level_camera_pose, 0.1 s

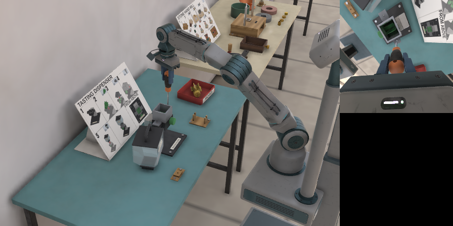R -6 1019 1718, 2 100 1, -68 0 74, 32. Base. Camera 2092, 0 57 82, 100 0 0
R499755680502600501432500574032 B500500500

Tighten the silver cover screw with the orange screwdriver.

R498755680502600501436500577023
